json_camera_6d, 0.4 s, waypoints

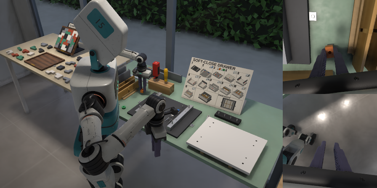R 65 252 1081, 4 83 56, 26 53 -81, 25. L 10 -33 1845, 4 83 56, -88 -24 41, 21. Base. Camera 1027, -4 -83 -56
{"right": {"position": [0.065, 0.252, 1.081], "rotation": [0.964, -0.179, 0.197, 0.263, 0.527, -0.808], "gripper": 0.025}, "left": {"position": [0.010, -0.033, 1.845], "rotation": [-0.471, 0.506, -0.722, -0.881, -0.236, 0.409], "gripper": 0.021}, "base": [0.000, 0.000, 0.000]}

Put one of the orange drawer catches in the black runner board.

{"right": {"position": [0.065, 0.252, 1.081], "rotation": [0.964, -0.179, 0.197, 0.263, 0.527, -0.808], "gripper": 0.025}, "left": {"position": [0.025, -0.022, 1.758], "rotation": [-0.525, 0.490, -0.696, -0.850, -0.268, 0.453], "gripper": 0.000}, "base": [0.000, 0.000, 0.000]}
